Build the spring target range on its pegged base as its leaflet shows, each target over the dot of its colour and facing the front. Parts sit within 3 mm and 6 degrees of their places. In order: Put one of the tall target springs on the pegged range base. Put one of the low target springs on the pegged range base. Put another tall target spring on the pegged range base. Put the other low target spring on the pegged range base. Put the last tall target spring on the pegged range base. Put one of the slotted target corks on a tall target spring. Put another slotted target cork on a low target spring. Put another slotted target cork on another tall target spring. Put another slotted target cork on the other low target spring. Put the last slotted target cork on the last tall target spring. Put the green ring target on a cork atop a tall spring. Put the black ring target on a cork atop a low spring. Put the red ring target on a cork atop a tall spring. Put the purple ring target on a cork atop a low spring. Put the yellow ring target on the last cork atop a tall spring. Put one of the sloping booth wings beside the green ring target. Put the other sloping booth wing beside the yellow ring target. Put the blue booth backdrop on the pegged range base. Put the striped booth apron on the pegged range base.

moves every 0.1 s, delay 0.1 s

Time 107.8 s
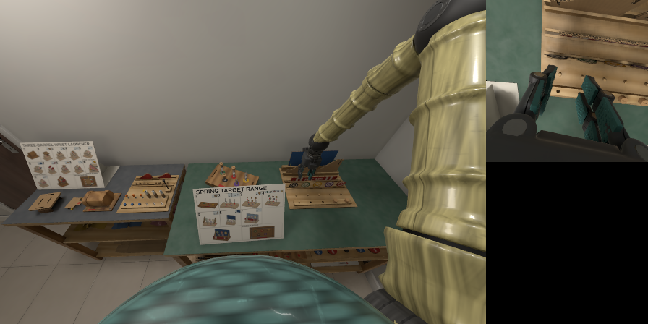C546 R592674393499600500599501489043e601509339

R553506486500496499500
R552508485499496499500
R549511485499497499500
R546516484500497499500
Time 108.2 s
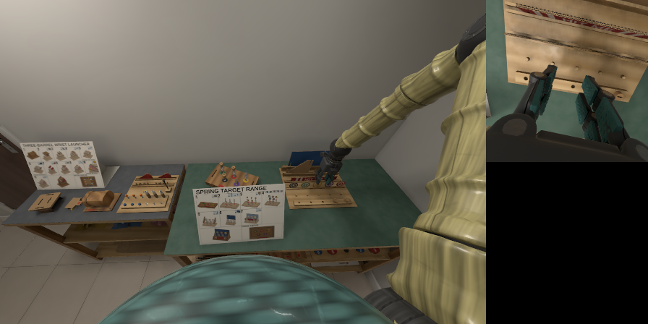C546 R615678387500600500600500495043e618513333

R542520484500496500500
R534525484500495500500
R527529484500494499500e521523497
R518532485
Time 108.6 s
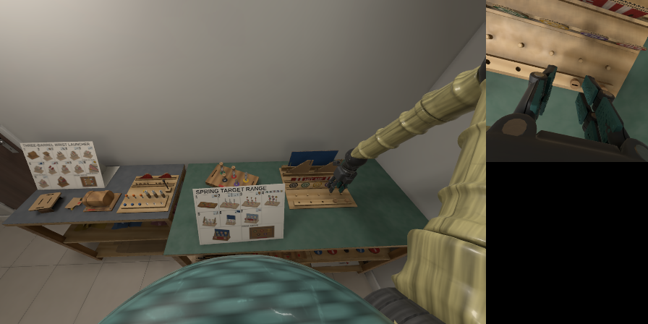C546 R630689380500600500600500503043e630522329

R511531486
R506524490
R503516494501500500500
R501508496
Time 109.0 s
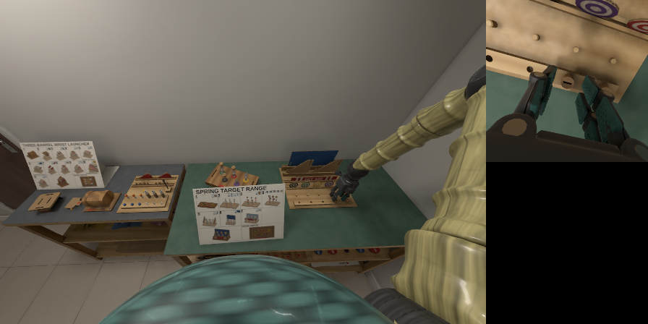C546 R634700375500600500600500503043e633530331

hold
hold
hold
R499499500
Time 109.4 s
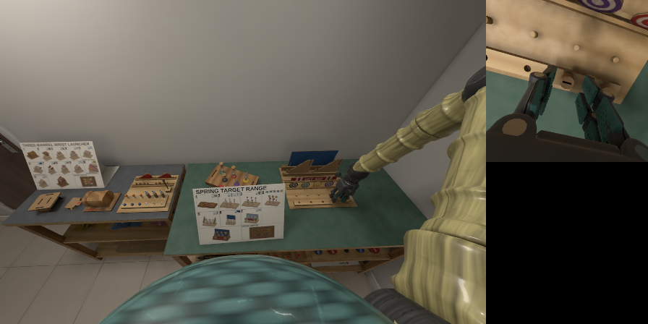C546 R634701375500600500600500503043e633531331

hold
R499499500
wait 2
R499506500
R500513501
R500513501
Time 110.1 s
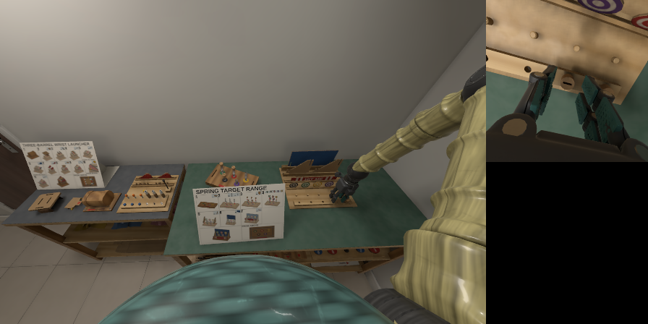C546 R634702375500600500600500503043e633533333

R500509500
hold
R499500500
R499499500500499500460
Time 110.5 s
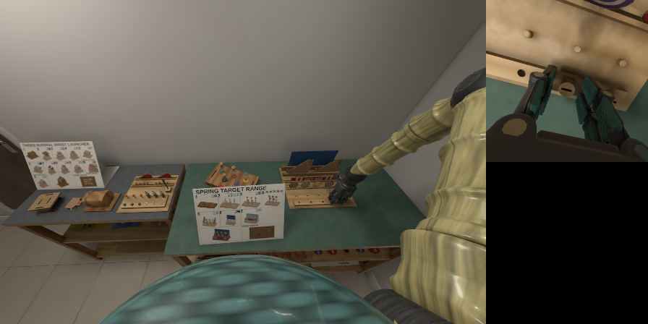C546 R634706375500600500600500503043e633535334

R499499500500499500460
R500499500500500500460
R500499500500501500474
R499500500
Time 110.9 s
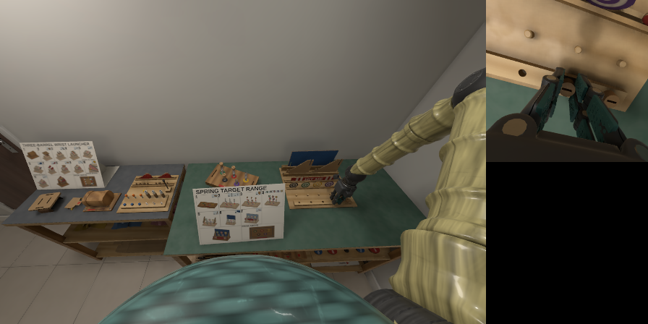C546 R634706375499600500600501504020e633535333

hold
hold
hold
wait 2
R500491500
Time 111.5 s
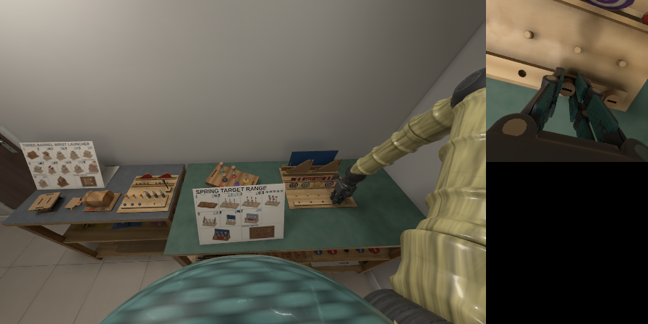C546 R634706375499600500600501503019e633535334

R499481500
R497469500
R494460500500502500500
R488456502500503500500
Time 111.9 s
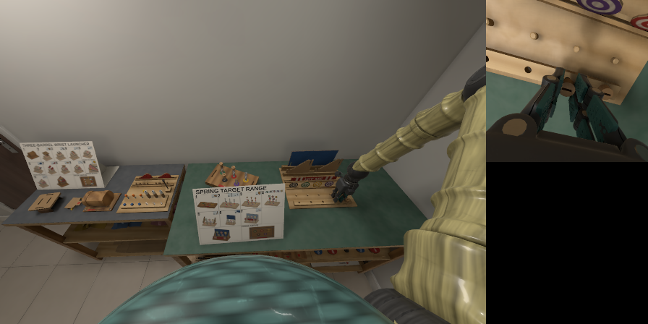C546 R634696375499600500600501503019e632525329

R482457503499503499500e487465489
R474461505499503499500e482468493
R468466507500503500500e476471498
R461471508499503500500
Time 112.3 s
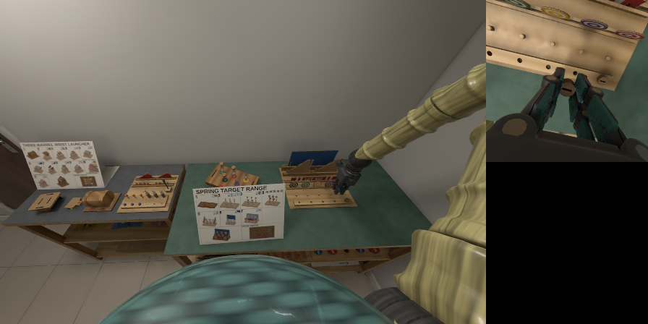C546 R625678377500600501600500498019e624510326

R454476509499503500500
R450482510500503500500
R448487510500503501500
R447490511500503501500
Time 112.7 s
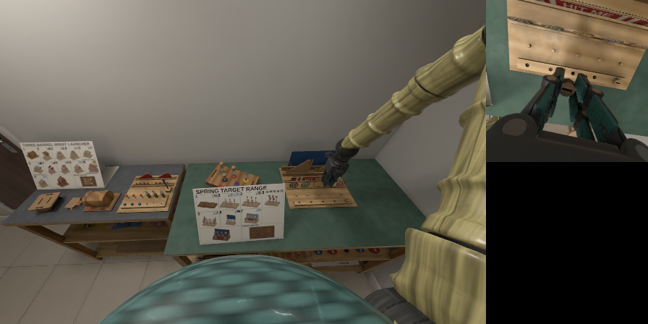C546 R605668381501600500600499493019e607501331

R447492511500503501500
R446493511500503500500
R446492510500504500500e463494510
R447492510500504501500e466495508
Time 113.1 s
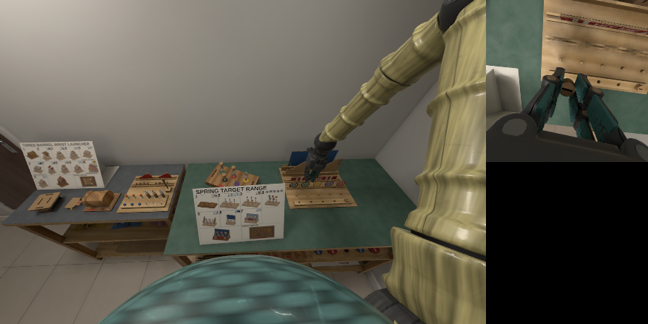C546 R581665386501600500599499488019e588498336

R448492510500503501500e464496507
R447493511500503500500e463497506
R446492511500503500500e463497505
R446492511500503501500e463497504
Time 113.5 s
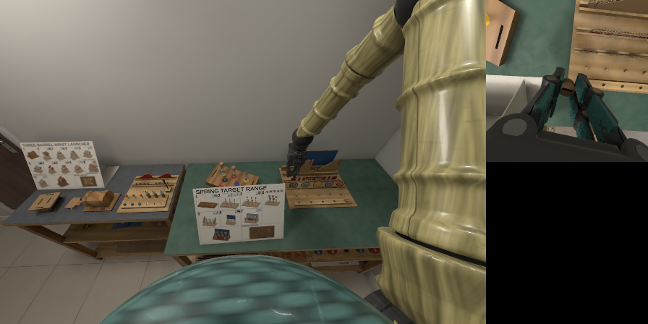C546 R558662391501600500599499483019e571496339

R447492511500503501500e463498503
R448492511500503501500e465500502
R447492510500503500500e465500501
R447493510501504500500
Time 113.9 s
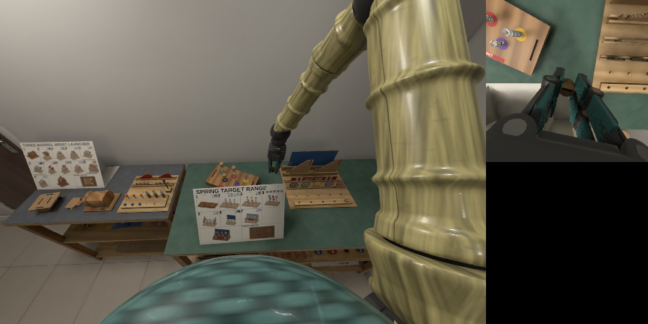C546 R535658395500600500598500478019e554496340

R447495510501504501500
R447498511500503501500
R448504511500503500500
R452515510500503500500
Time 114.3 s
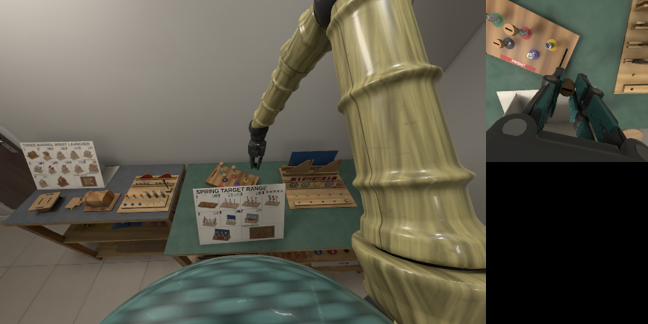C546 R511657400501600500596499473019e537500341

R455525509500503501500
R464536507500505501500
R475544505501506500500
R485548503501504500500
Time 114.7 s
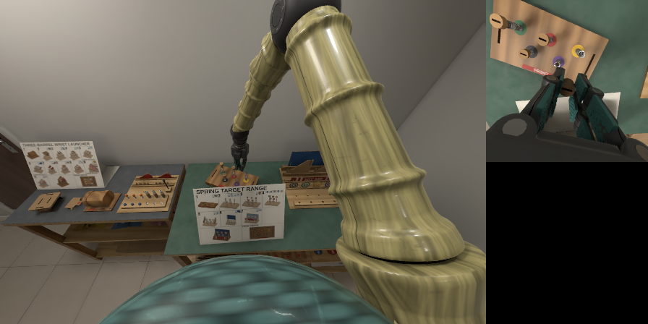C546 R494670404500600499594499467019e522514347

R492545501
R497534500e496527512
R499521501
R501509500
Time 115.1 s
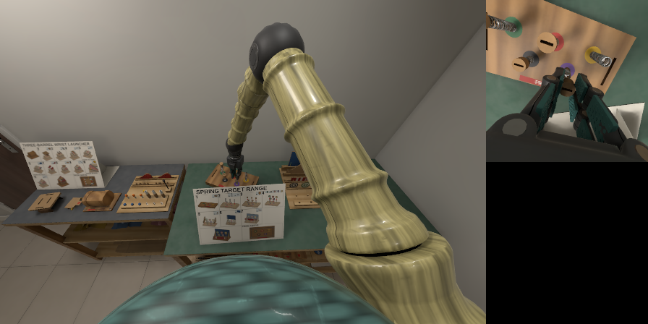C546 R490687404500600499593499464019e519526352

hold
R500500499
hold
hold
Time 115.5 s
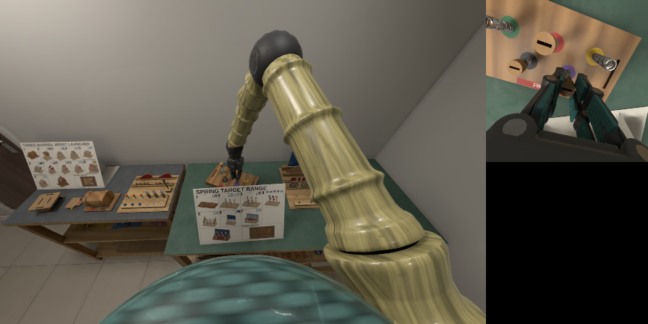C546 R490689404500600500593500465019e519526352

hold
hold
R501500500
hold
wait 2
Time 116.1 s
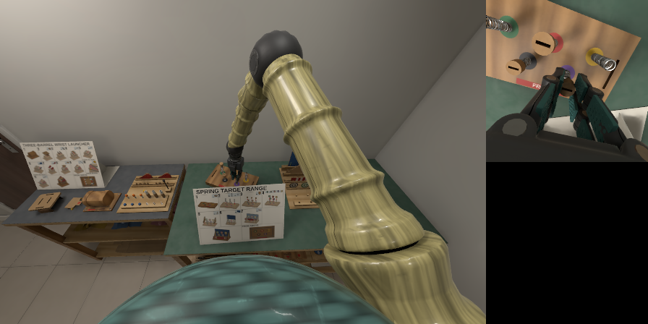C546 R490689404500600500593500465019e519526352

hold
R499502499
R499503499
R500504500
R500504500
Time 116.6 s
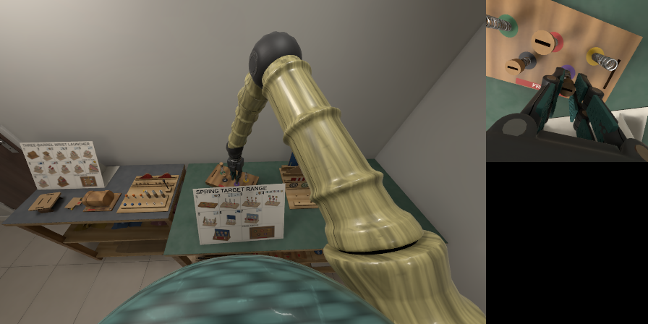C546 R490690404500600500593500465019e518527353

R500505500
R500505500
R500505500
R500504500
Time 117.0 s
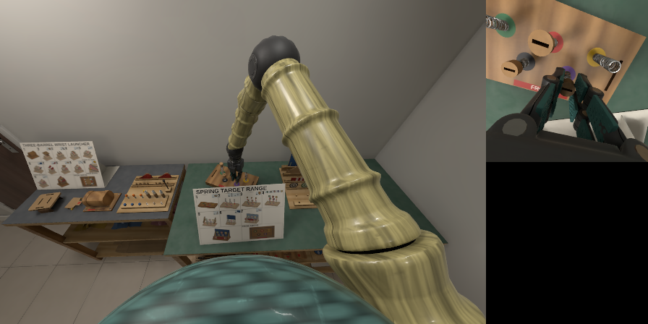C546 R490692404500600500593500465019e518529353

R500504500
R500504500
R500503499
hold
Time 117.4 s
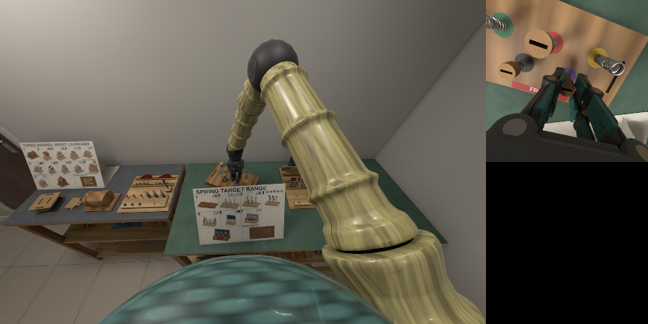C546 R490694404500600500593500465019e518531354

hold
hold
R500501500500500500523
hold
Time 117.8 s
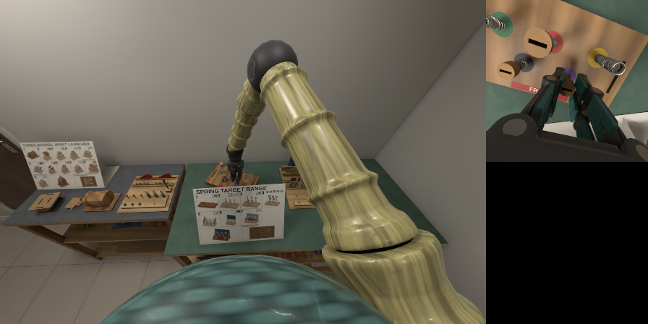C546 R490694404500600500593500465019e518531354

hold
R500500500
hold
hold
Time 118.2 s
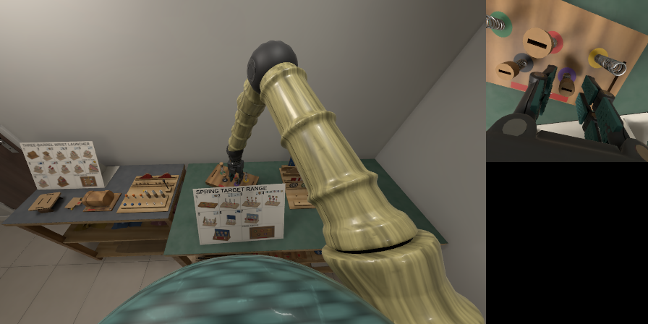C546 R490694404500600500593500465043e518531354

R500490500
R500478500
R501464500500499500500
R504454499500497500500
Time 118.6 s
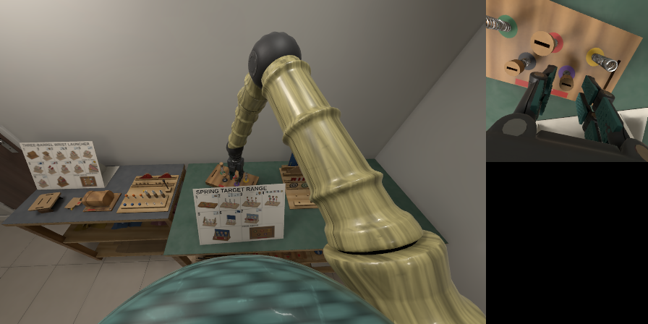C546 R490685404500600500594500465043e519523351

R510449499500497500500
R518451498500497500500
R531463497499497500500
R544478496499497500500
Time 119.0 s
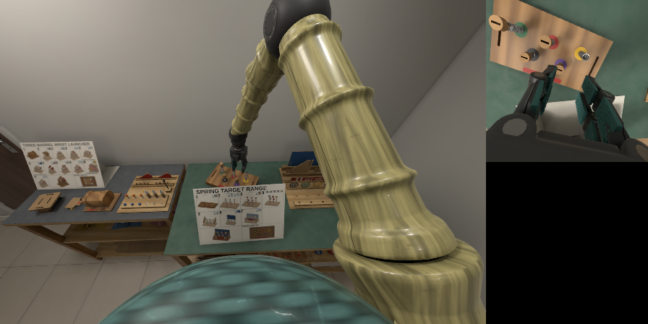C546 R499665403500600500595500470043e528507345

R552494496499497500500e543489501
R554504496499497500500
R554508496500497500500
R554508496500497500500
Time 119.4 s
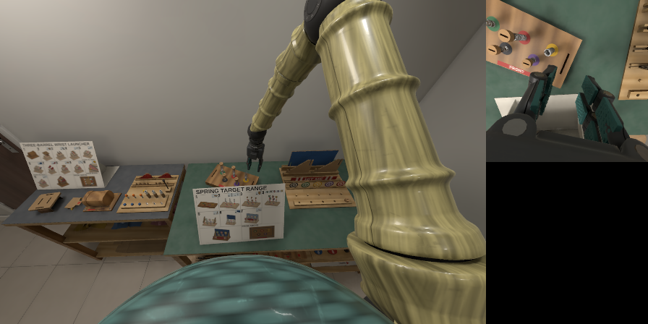C546 R522665402500600500597500474043e546504345

R554507494500497499500
R555508495500497499500
R554508495500497500500
R554508495500497500500
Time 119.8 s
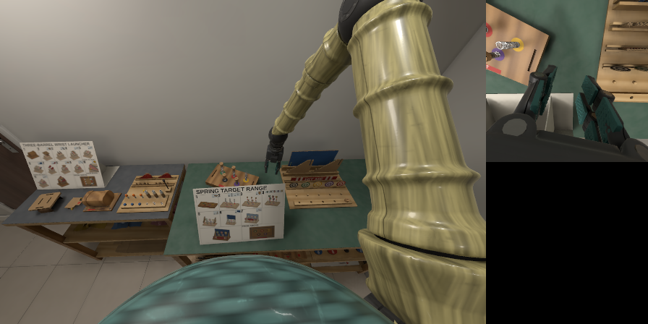C546 R546668399499600500598501479043e564504346

R555507495500497499500
R554507495500497499500e542506497
R554507495500497500500
R555507495500497500500
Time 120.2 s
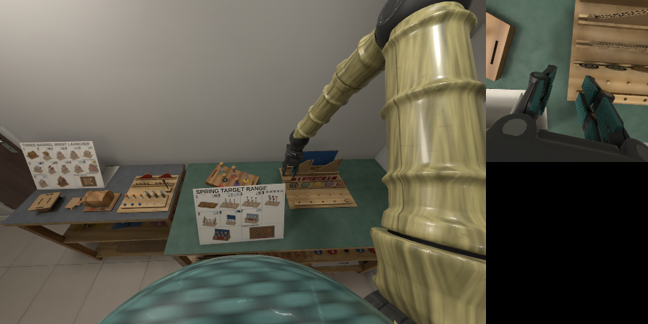C546 R570672398499600500599501484043e584507344

R555508495500497499500
R553507495500497499500
R552507495500497499500
R554507495500497499500
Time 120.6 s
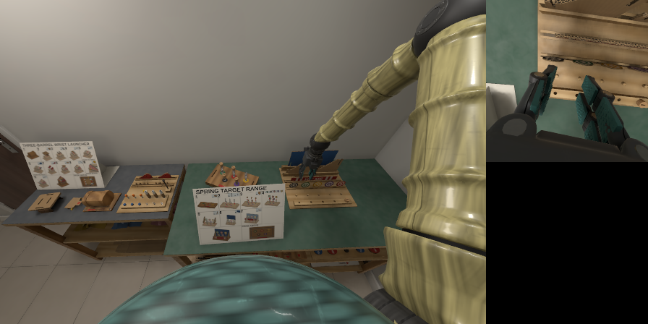C546 R594675396500600500599500489043e601511340

R554508495500497500500
R554507495500497500500e544513484
R553507494500497500500
R551507495500497499500
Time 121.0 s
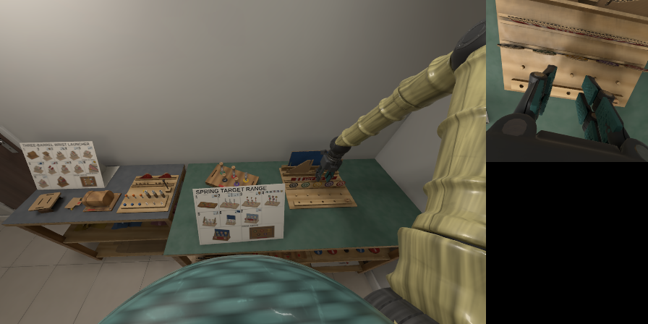C546 R618679394499600500600501493043e620517333

R546506495500497499500
R541505496500497500500
R537506495
R534509493500498499500
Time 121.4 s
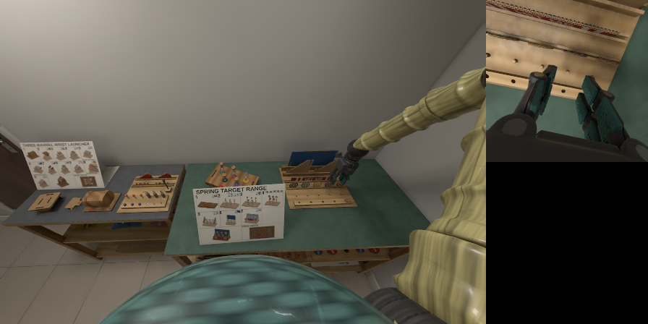C546 R637682392499600500600501497043e633523327

R529513490501498499500
R524517486501498499500e519515490
R519521481500497500500e517516492
R515525478500496500500e513515495
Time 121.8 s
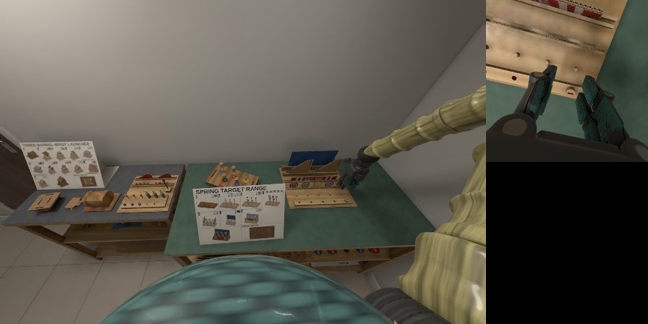C546 R648689386499600500600501501043e642529323

R510525478e509514498
R505523479500499499500e506512500
R502517484e503508501
R501510490e501504501
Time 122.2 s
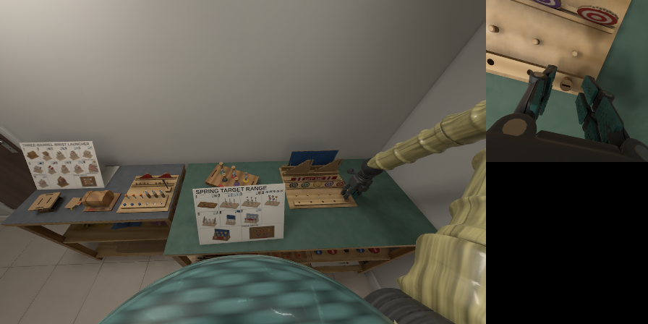C546 R652699377500600500600500504043e645535322

R500505494e501504501
Re500500500
R499499500
hold
hold
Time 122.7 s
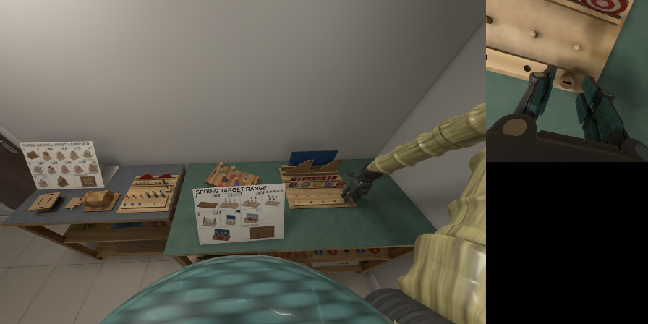C546 R652701376500600500600500504043e645535322

hold
hold
R499499500
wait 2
R499505500
R499512501
R500513501
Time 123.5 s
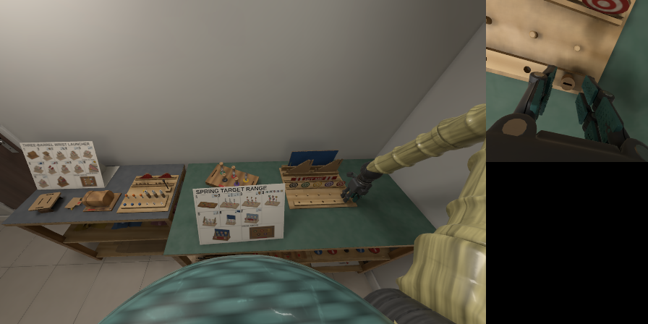C546 R652703376500600500600500504043e645538324

R500509500
R500504500
R499500499501500500500
hold
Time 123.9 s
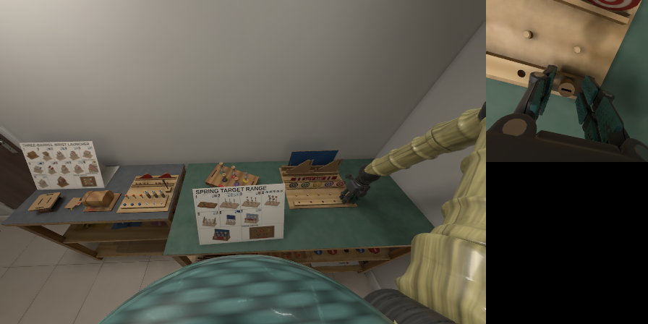C546 R652706376500600500600500504043e645540324

R499499500500500500460
R500500500500500500460
R500500500500500500461
hold
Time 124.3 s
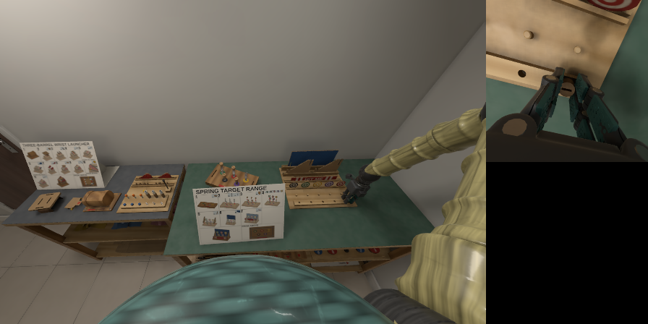C546 R652706376500600500600500504020e645540324

hold
hold
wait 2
R499492500
R499485500
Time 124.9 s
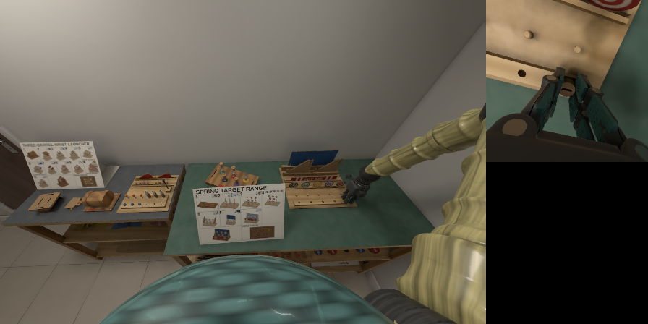C546 R652705376500600500600500504019e645539324

R496478500
R493475501500501500500
R488476502500502500500
R483479504499502500500
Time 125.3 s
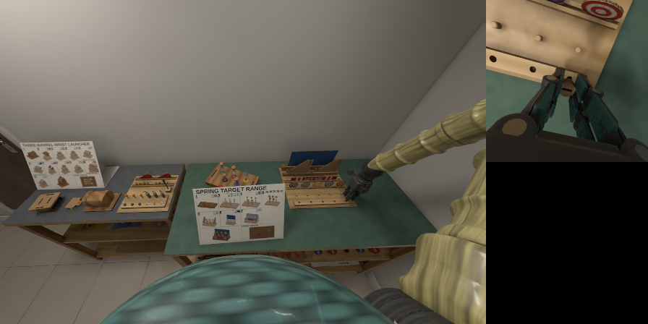C546 R649695377500600501600500502019e643530322

R478481505499502500500
R473482507500503500500
R468484507500503500500
R464485508500503500500
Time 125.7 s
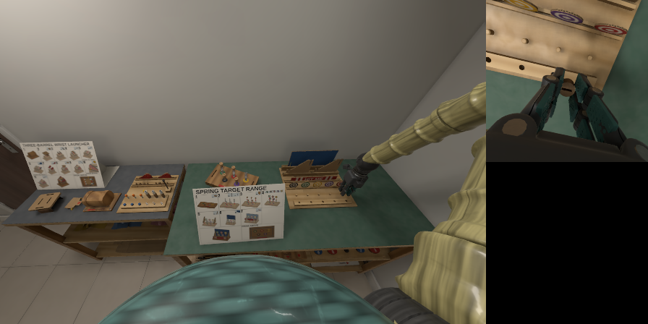C546 R638687380500600501600500498019e634522326

R459486510500503500500
R455487512500503500500
R452487512499504500500
R449487512499504500500e465487515
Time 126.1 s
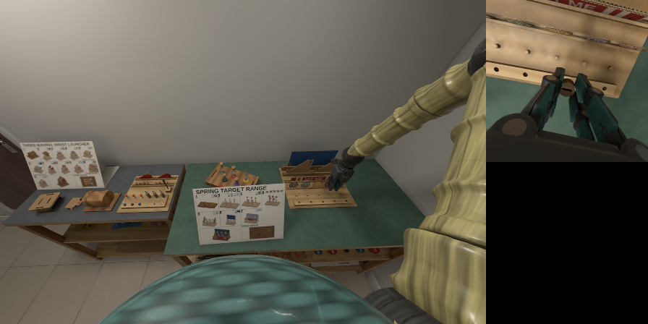C546 R619682384500600500600500493019e618515334

R448488512500504500500
R448489512500504501500
R448489512500504501500
R448488512500504501500
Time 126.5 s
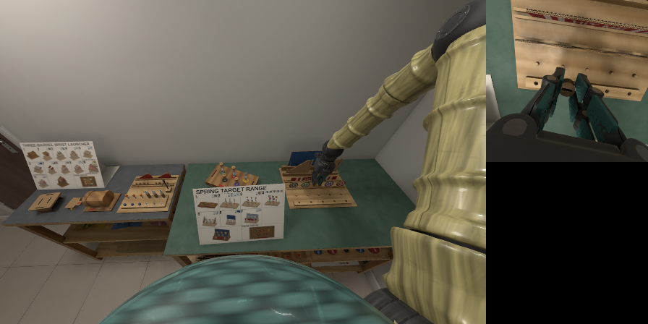C546 R596677390500600500599500487019e601510340

R448488513500504500500
R447488513500504500500
R448489512500504500500
R448489512500504501500
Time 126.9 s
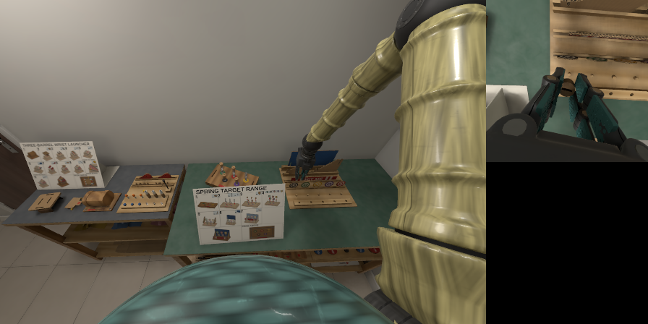C546 R573672395501600500598499480019e582506344

R449489513500504501500
R449488513500504500500e466496503
R447488512500504500500e466496502
R447489512500504501500e464497501
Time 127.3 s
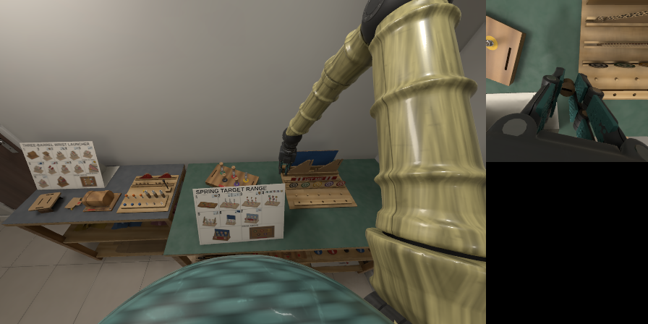C546 R550667401501600500597499474019e566504345

R448489512500504501500e464498500
R448490512500504500500e465500500
R449493513500504500500
R448498513501504500500
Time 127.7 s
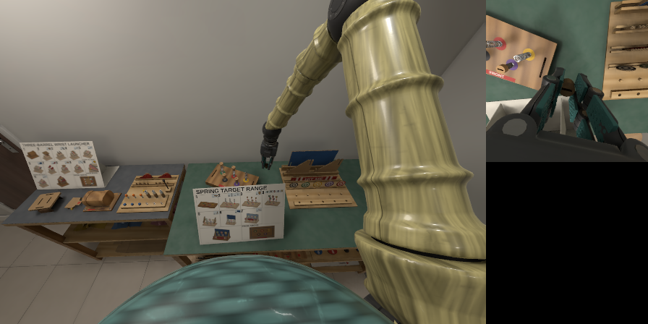C546 R528663406501600499595499468019e549504346

R449507512501504501500
R453516511500504501500
R465528508500504500500
R477535506501505500500
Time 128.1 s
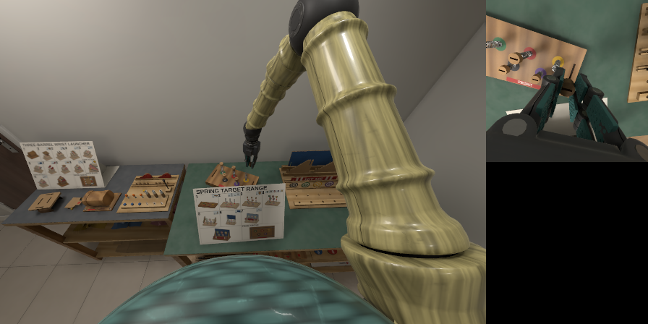C546 R508670411501600499593499462019e534512349

R488530503
R496520501
R500510500
R501503499
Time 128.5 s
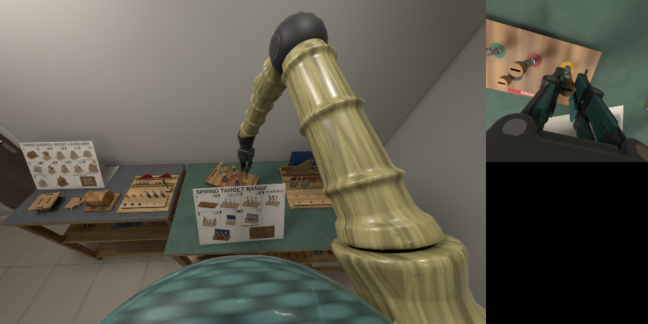C546 R504679412500600500591500460019e529520352

hold
hold
hold
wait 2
R501500500
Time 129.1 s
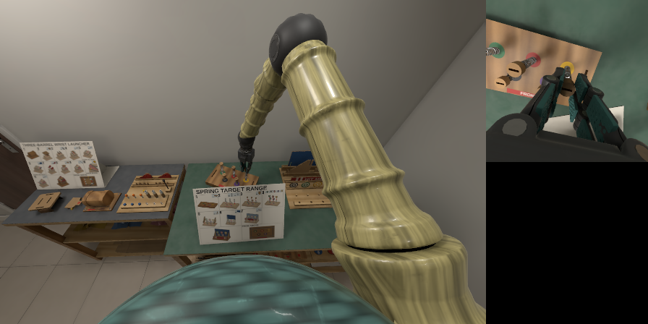C546 R505679412500600500591500460019e529520352

hold
hold
hold
R500501499
R499502499
